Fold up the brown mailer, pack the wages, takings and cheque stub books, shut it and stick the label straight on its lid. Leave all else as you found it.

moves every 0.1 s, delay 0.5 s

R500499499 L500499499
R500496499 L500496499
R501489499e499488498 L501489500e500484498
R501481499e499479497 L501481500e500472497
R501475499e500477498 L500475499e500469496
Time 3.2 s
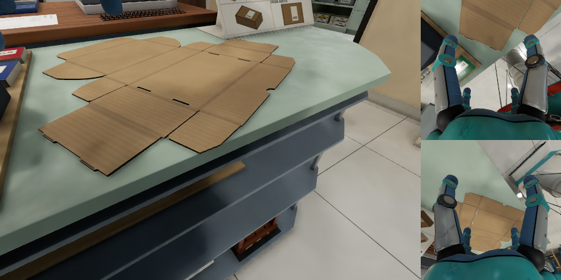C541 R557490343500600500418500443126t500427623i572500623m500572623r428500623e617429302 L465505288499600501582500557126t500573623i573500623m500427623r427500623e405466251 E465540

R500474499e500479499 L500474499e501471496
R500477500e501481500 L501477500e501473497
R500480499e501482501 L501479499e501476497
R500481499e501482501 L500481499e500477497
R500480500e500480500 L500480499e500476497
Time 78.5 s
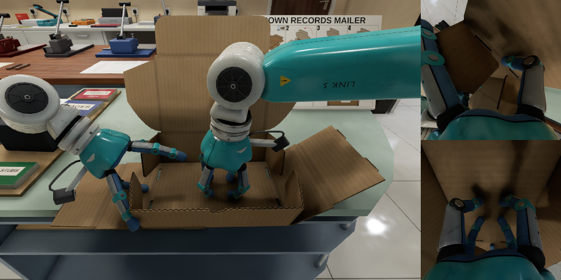C535 R505574316494600506431500428040t500473623i527500623m500527623r473500623e576506288 L474570315570572502428570499098t500534620i592500611m500422621r402500607e384495280 E501535

hold
hold
Lt500500501
Lt500498499
Lt500496497
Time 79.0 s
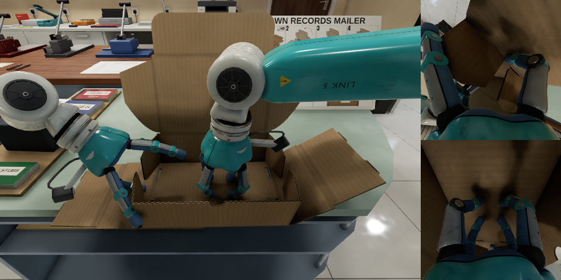C535 R505574316494600506431501428040t500473623i527500623m500527623r473500623e576506288 L474569315569572502428569499102t500538621i591500613m500422621r404500609e384494280 E501535

Lt500499497i488500507r511500508
Lt500503499i488500508r512500509
Lt500507501i489500507r513500509
Lt500510503
Ri509500503 Lt500512505r510500507
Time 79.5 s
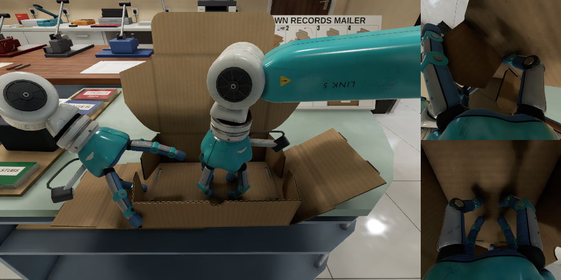C535 R505574316494600506431500428040t500473623i527500623m500527623r473500623e576506288 L474570315569573502427569499096t500532620i590500613m500422621r405500609e385494280 E501535

Lt500514506i490499506r509499506
Lt500514506i490499506r508499506
hold
Lt500506500
Lt500510499
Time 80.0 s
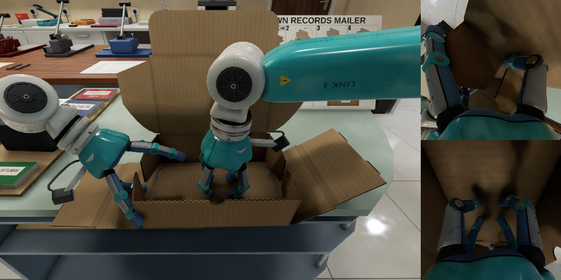C535 R506574316494600506431500428040t500473623i527500623m500527623r473500623e576506288 L473570315569572502428569499097t500533620i588500615m500422621r408500611e384494280 E501535

Lt500513498
Ri509500504 Lt500515499
Lt500517500
Lt500517502
hold
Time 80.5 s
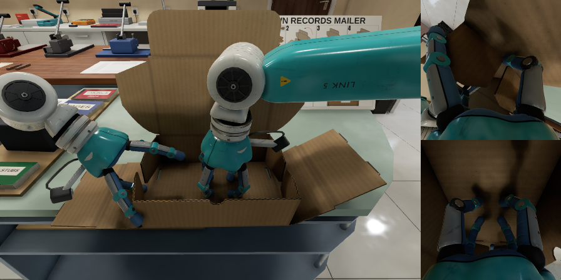C535 R505574316494600506431500428040t500473623i527500623m500527623r473500623e576506288 L473570315569573502427569499097t500533621i587500615m500422621r409500612e384494280 E501535

Rm500501500
R500497499t500491500i519500503m500509500r491500500
R500482498t500483500i530500501m500517500r483500500
R500464498t500482500i533500497m500518500r482500500
R502450496i510500497
R506447491500500501500i496500498
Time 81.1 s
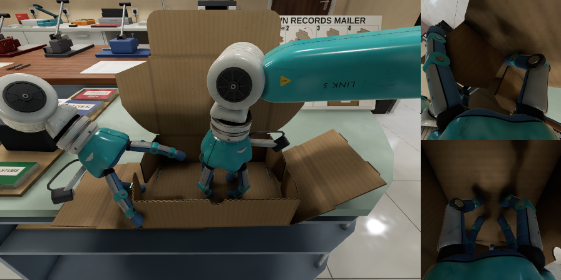C535 R505574316494600506431500428040t500473623i527500623m500527623r473500623e576506288 L473569315569572502428569499100t500536619i587500615m500422621r409500612e384494280 E501535

R511449485499500502500i491500500e520475506
R518459477498499503500i494500500
R526471469497499505500
R533486464496500507500
R536499463495500508500i499500500
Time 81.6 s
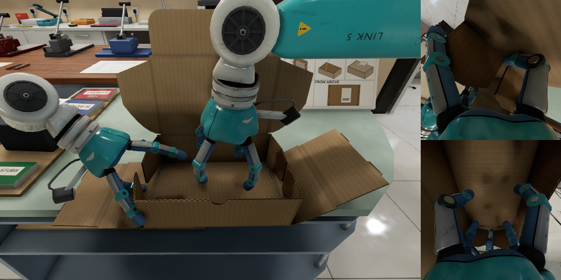C536 R506555313493600507431500428078t500454624i553500623m500545623r455500623e581497291 L474569315569572502428569499100t500536619i587500615m500422621r409500612e385494280 E501535

R537509464494499509500
R537515466494499510500
R539519468495499510500
R540520473498500511500
R544519480503501512500
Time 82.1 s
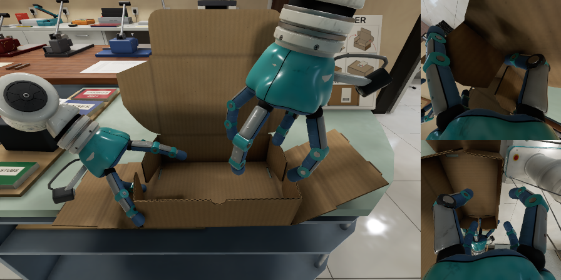C536 R523543294480598499432486428079t500453624i547500623m500546623r454500623e603494285 L474569315569572502428569499100t500536619i587500615m500422621r409500612e384494280 E501535

R547517487508501512500e548482437
R550517491511502512500e541471436
R551518493511503512500
R547520498511502511500
R543523505510502511500
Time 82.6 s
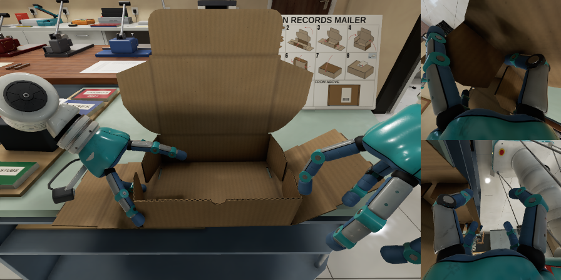C536 R543552280461592496436470429079t500453624i547500623m500546623r454500623e632497258 L474569315569572502428569499100t500536619i587500615m500422621r409500612e384494280 E501535

R532519507508502508500
R516509505
Lt500501505
Lt500500507
Lt500500507
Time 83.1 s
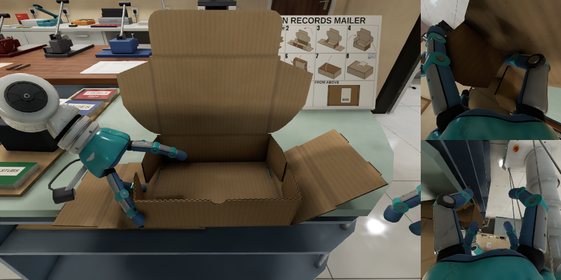C536 R568564278442580514440470426079t500453624i547500623m500546623r454500623e647483230 L474569315569572502428569499100t500536619i587500615m500422621r409500612e385494280 E501535

Lt500505505
L501502499t500512502i494499503r505499503
Lt500519499i495499503r505499503
R501499505
R504502523 Lt500511498
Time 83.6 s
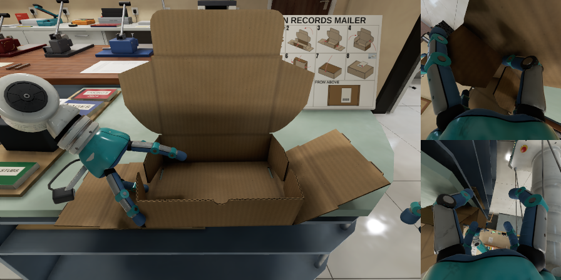C536 R572566280440578518440471425080t500453624i547500623m500546623r454500623e648483228 L474570315569572502428569499094t500530624i584500617m500422621r411500614e385494280 E501535

R506505542 Lt500515498
R505503550 Lt500519499
R502501551 Lt500522501
R500500549 Lt500523503
R498499543501500500500 Lt500522505
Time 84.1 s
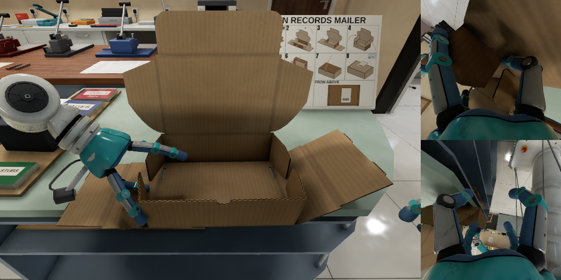C535 R573567284440578518440471425080t500453624i547500623m500546623r454500623e647485230 L474570315569572502428569499096t500532621i584500618m500422621r411500614e385494280 E501535

R493499532501500502500
R487498522501501504500
R479493511501500508500
R472486504501499511500
R469483501501499512500
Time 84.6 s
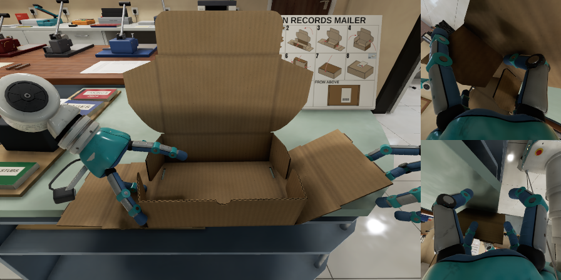C536 R574568311440578518441471425080t500453624i547500623m500546623r454500623e640496244 L474569315569572502428569499100t500536620i584500617m500422621r411500614e385494280 E501535

R468482501502500511500
R467485501502500509500
R467489502502500508500
R469493502501500507500
R471496502501500504500
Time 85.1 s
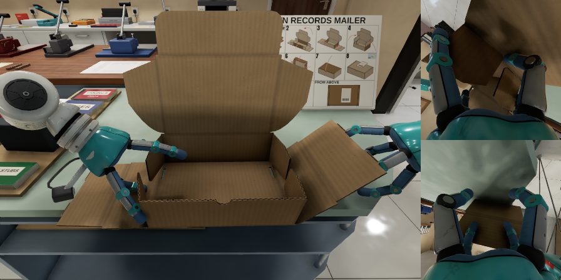C535 R561563317428567518447463424080t500453624i547500623m500546623r454500623e636502249 L474569315569572502428569499100t500536622i584500618m500422621r412500614e385493280 E501535

R473498502501501502500m500501500
R476499502501501500500
R477499502501501496500
R478499501501502492500m500505501
R483500500501503486500
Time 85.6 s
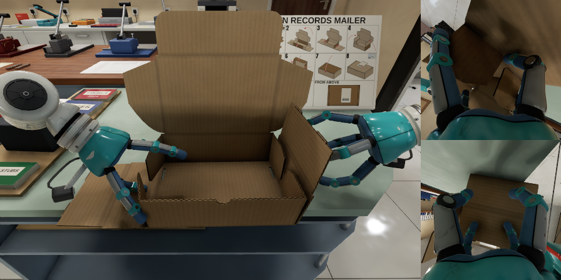C535 R542558318419556520452459422079t500453624i547500623m500546623r454500623e631507253 L474569315569572502428569499100t500536622i584500618m500422621r412500614e384493280 E501535

R488501499502504480500m500504501
R488502499503505478500
R489504500503506479500i497500501
R491506501503506480500m500502500
R492508502503505481500i495500501m500501500
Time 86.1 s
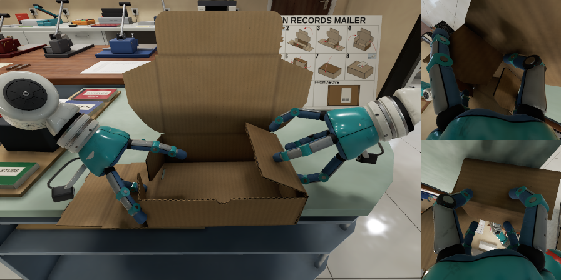C535 R533557319427564523446467423079t500453624i548500623m500546623r454500623e627502263 L474569315569573502427569499101t500537622i584500618m500422621r412500615e384493280 E501535

R494511502503505483500
R496512501503504486500i493500500m500499500
R498509501502502492500t500502499i495500500m500498500r503500499
Rt500507499i489500500m500489500r511500499
R499502501500501500500t500512498i483500498m500482498r517500497
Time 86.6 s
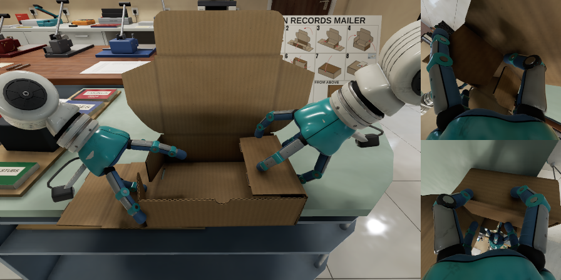C535 R530559319459585533432496426082t500453624i551500623m500549623r454500623e617500273 L474569315569573502427569499101t500537622i584500618m500422621r413500615e384493280 E501535

Rt500509499i486500499m500485498r512500498
Rt500503500i492500500m500496500r501500500
Rt500501501i495500501m500504501r495500502
R499501501501501499500t500508499i483499499m501496500r503500500
R500504501503501497500t500520495i467499492m501479495r521500493
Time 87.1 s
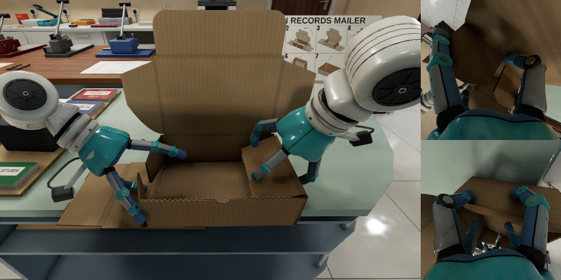C535 R529562319472589536430507429074t500457623i548500623m500544623r463500622e612502277 L474569315569572502428569499101t500537622i584500618m500422621r413500615e384493280 E501535

R501505502505502495500t500530489i453499482m501463485r536500482
R500505503506502494500t500525491i458499483m501466486r528500486e493504503
R498504502507502495500t500525489i459500479m500468482r523500487e492504503 Lt500501500
R496503501506502495500t500519492i465500482m500483492r517500491 Lt500499499
R498504501506502495500 Lt500498498
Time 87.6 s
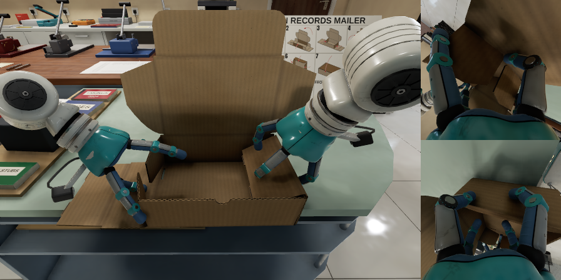C535 R530563320475589538429510430060t500463622i542500623m500537622r472500621e611503277 L474569315569572503428569499101t500537622i583500618m500422621r413500615e384493280 E501535

R499506501505502494500t500518490i466500481r517500489 Li495500502
R501508501505503493500 Lt500502500i494500503r506500504
R502509502505503492500t500519489 Lt500504502
R503511501505502492500
R505512502505502492500
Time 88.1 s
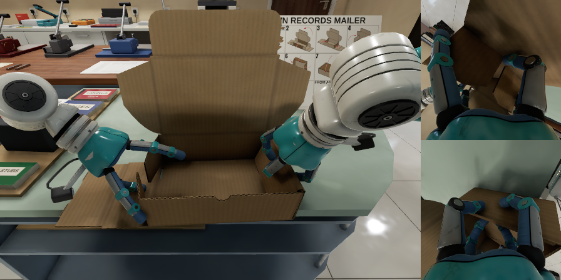C535 R531565321487586549429526435022t500478620i528500621m500513615r489500615e608504278 L473570315569573503427569499097t500533620i582500619m500422621r411500614e384494280 E501535

R506513501504502493500
hold
R506512500
hold
R506512500
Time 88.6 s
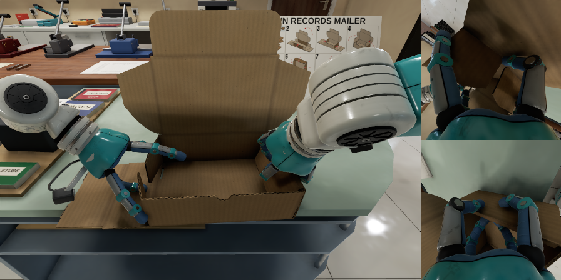C535 R531565321500582557430541441023t500476621i527500620m500513613r490500614e603507280 L473570315569572503428569499097t500533620i581500619m500422621r410500613e385494280 E501535

R507512500
hold
R508512500
hold
R508512500500501497500
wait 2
R508512500499499501500
R509512500499498505500
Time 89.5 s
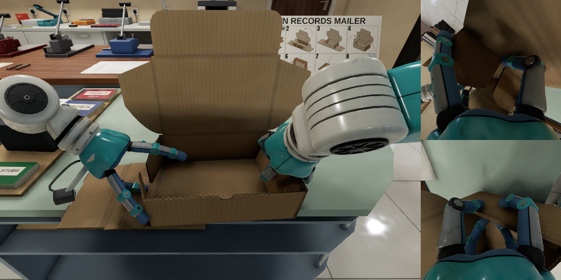C535 R532565322502581559431543442023t500476621i527500620m500513613r490500614e602507280 L474570315569572503428570499096t500532620i580500620m500422621r410500613e385494280 E501535

R509512500500498507500
R509512500500498507500
R509512500500498507500
R508512500500498508500e515501490
R508512501499499508500e514502489
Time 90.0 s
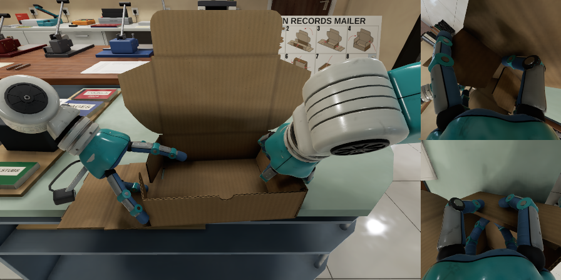C535 R532565321497581559430540441023t500477620i527500620m500513614r490500615e605507279 L474570315569572503428570499096t500532620i580500620m500422621r410500613e385495280 E501535

R508512501499499508500e513504488
hold
Rt500517490m500482489r518500487
hold
hold
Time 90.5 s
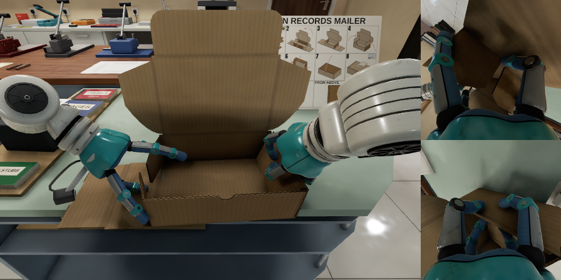C535 R533565321483579559429531437021t500479620i527500620m500513615r489500616e612505275 L474570315569572503428570499096t500532620i580500620m500422621r410500613e385494280 E501535

R505513500499503497500
R505514500499505493500
R504515500499505490500
R504515500499505489500
R505516500499505489500
R505516500499504488500i468500482m500483492
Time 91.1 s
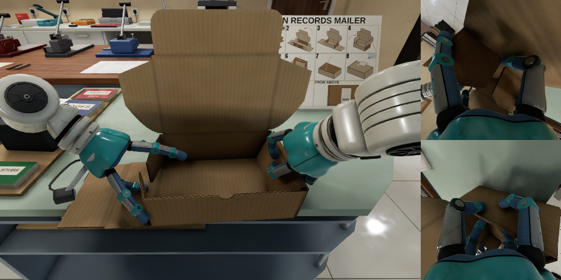C535 R533565321480579558429529436021t500480619i527500620m500514616r489500616e613505274 L474570315569572503428569499096t500532620i580500620m500422621r410500613e385494280 E501535

R505517500498504488500
R505517500498504488500
Rm500485494r516500490
Lt500510503i495500502
R506515500498500497500 Lt500514504i494500503
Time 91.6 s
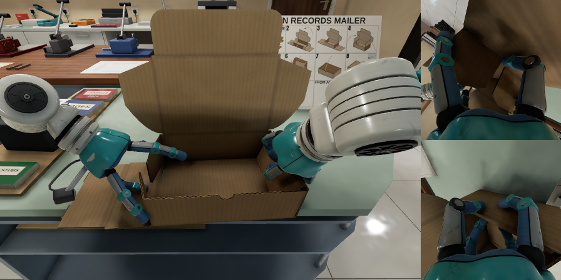C535 R533565322496580560429540442022t500478620i526500620m500513614r489500615e605507279 L474570315569572503428570499096t500532620i579500620m500422621r411500614e385494280 E501535

Lt500518504i493500503
R506515500498500498500 Lt500521503i494500503
R506515500498499501500 Lt500523502
R507515499498498504500 Lt500525501
R507514500498498505500e512501493
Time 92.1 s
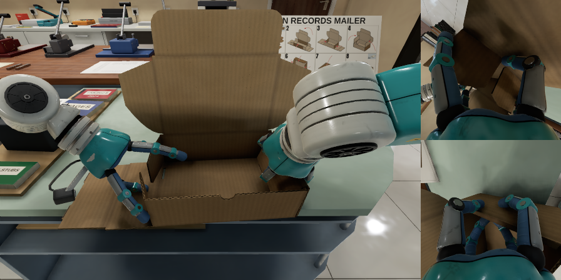C535 R533565322507580560432548445023t500476620i526500620m500513613r490500614e600508281 L474570315569572503428570499097t500533621i578500621m500422621r411500614e385494280 E501535

R507514500498498505500
R507514500498498506500
R507513500498498507500
R507513500498498507500m500483492
R507513500499499507500
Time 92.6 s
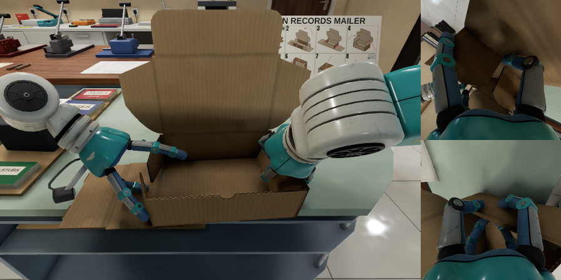C535 R533565322501580560431544443023t500477620i526500620m500513613r490500615e603507280 L474569315569572502428569499098t500534622i577500621m500422621r411500614e385494281 E501535

R507513500499499507500
R507512500499499507500m500482490r518500487
R506512500498499507500
R506512500498500507500
R506512500499501505500
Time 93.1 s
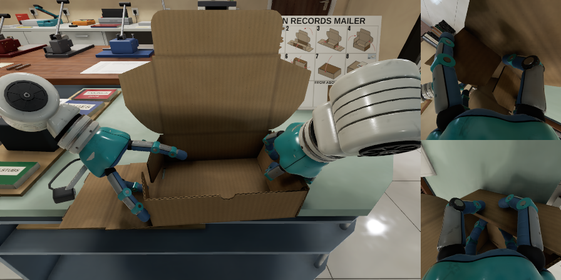C535 R533565322488580559429535439022t500479619i526500620m500514615r489500616e610506276 L474569315570572502428570499098t500534622i577500621m500422621r411500614e385494281 E501535

Rm500481488r519500486
Rt500515491
hold
R504512500499504497500e495504501
R504513500499505494500
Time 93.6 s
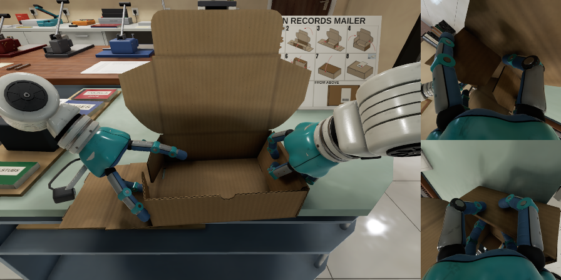C535 R533565322476578558429526435020t500481618i526500620m500514617r488500617e615506272 L474569315569572502428570499098t500534622i577500621m500422621r411500614e385494280 E501535

R504513500498505492500
R504514500498505490500
R504515500499505490500
R504515500499504490500
R504515500498504489500m500482490
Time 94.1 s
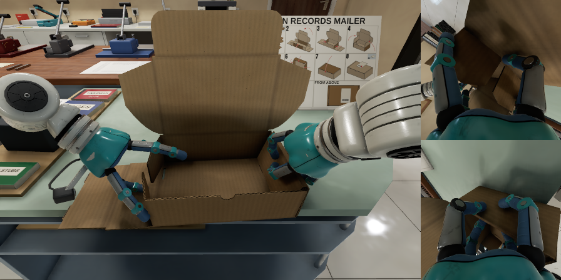C535 R533565322480578559428530437020t500481619i526500620m500514616r488500617e613506274 L474569315570572502428570499099t500535622i577500621m500422621r411500614e385494280 E501535

R504516500498504488500
R504516500498504488500
R504516500498504489500
R504515500498502493500m500482492r517500489
hold
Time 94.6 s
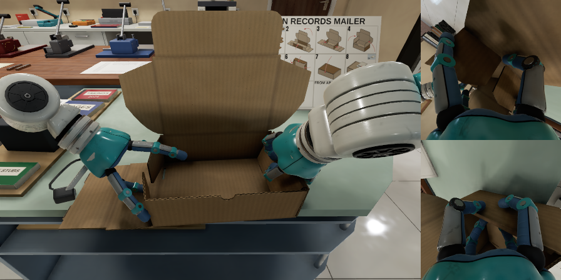C535 R533565322497580560430541442022t500478619i525500620m500514614r489500615e605507279 L474569315569572502428570499099t500535622i577500621m500422621r411500614e385494281 E501535

Lt500502500
Lt500501500
Lt500501499
R505514500498499501500 Li496500502r505500503
R506514500498498504500 Lt500505500i495500502r506500504
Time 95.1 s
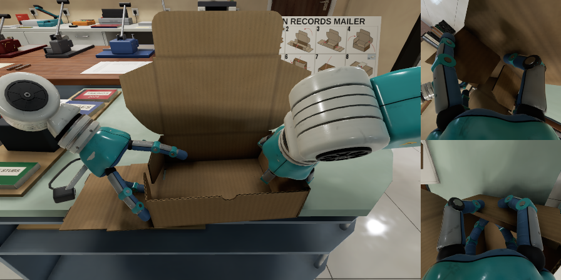C535 R533566322509579561433550445024t500477620i525500620m500514614r489500615e599508281 L474569315569572502428569499101t500537622i576500622m500422621r412500615e385494281 E501535

R506513500498498506500 Lt500506501i494499502
R506512500498498507500e513500493
R506512500498498507500
R505512501498498507500
R505511501498498508500
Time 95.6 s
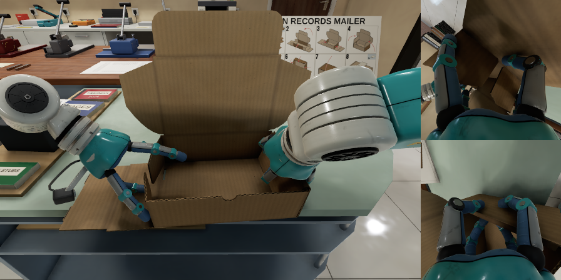C535 R533566322503579561431546444023t500477619i525500620m500514614r489500615e602508280 L474570315569572502428569499097t500533620i574500623m500422621r413500615e385495280 E501535

R505511501498498509500
R505510501499499509500i471500483m500483490r519500487
R504509501499499509500
R504509501499499509500t500514492
R504508501499499509500
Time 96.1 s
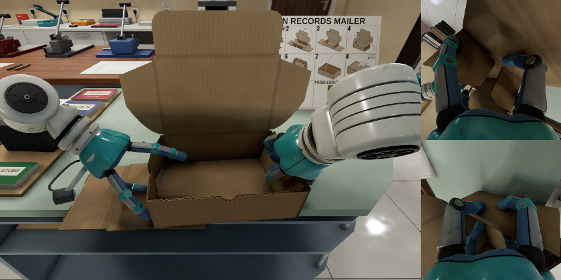C535 R534566321488580559429535438019t500481618i524500619m500513615r488500616e609506276 L474570315569572502428569499098t500534620i572500624m500422621r413500615e385494280 E501535

Rt500512493
Ri472500485r520500486
Rm500484489
hold
R501508501499504497500
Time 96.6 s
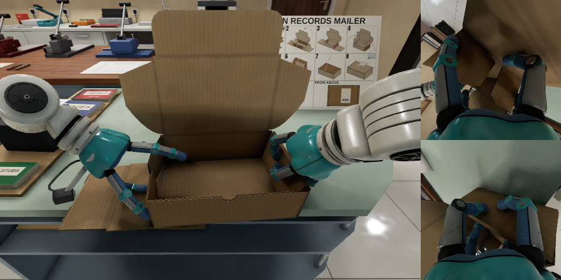C535 R534566321473577558429524434014t500485617i523500618m500512616r487500617e616506271 L474570315569572502428569499098t500534620i571500624m500422621r413500615e385494280 E501535

R501509501499505493500
R501510501499505491500e485505509
R501510501499505490500e483504510
R501511501499505490500e482506509
R501511501499504489500i473500484m500485491
R501512501499504489500 Lt500502502
